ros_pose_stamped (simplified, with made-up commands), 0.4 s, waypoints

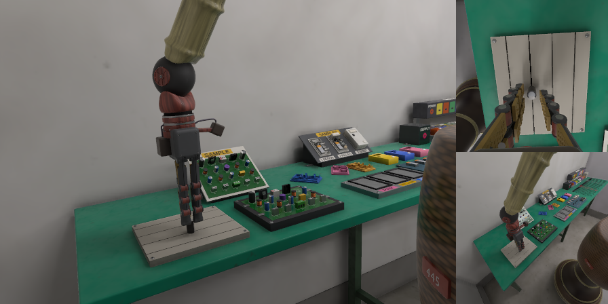R 579 -224 861, 0 0 -100, 49 -87 0, 26. Base. Camera 439 401 1111, 8 -98 -20, -100 -6 -7
pose: {position: {x: 0.5794, y: -0.2243, z: 0.8609}, orientation: {x: -0.967, y: -0.254, z: 0.002, w: 0.001}}
gripper: {position: 0.0263}
base: {forward: 0.0000, left: 0.0000, turn_left: 0.000}

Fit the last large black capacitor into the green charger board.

pose: {position: {x: 0.5792, y: -0.2246, z: 0.8436}, orientation: {x: -0.966, y: -0.259, z: 0.002, w: 0.002}}
base: {forward: 0.0002, left: 0.0000, turn_left: 0.000}
